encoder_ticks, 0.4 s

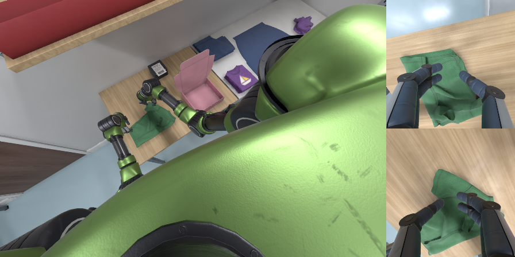R joints -15 18 76 31 -62 123, 623 -29 899, 12 0 -99, -45 -89 -5, 24, tips 0 -21 146, 12 20 147, -12 20 147. L joints -4 5 92 8 -58 167, 559 172 879, -1 0 -100, 96 -26 -1, 32, tips 0 25 145, 12 -24 147, -12 -24 147. Torso joints 732. Base. Camera 77 -29 1709, 26 -18 -95, -56 -83 0
1877,2258,2909,2398,1337,3443,24,0,-21,146,12,20,147,-12,20,147,2001,2101,3092,2144,1389,3947,32,0,25,145,12,-24,147,-12,-24,147,732,0,0,2048

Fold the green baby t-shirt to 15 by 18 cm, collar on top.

1867,2279,2867,2312,1437,3655,24,0,-21,146,12,20,147,-12,20,147,1998,2114,3079,2137,1397,3955,32,0,25,145,12,-24,147,-12,-24,147,732,0,0,2048
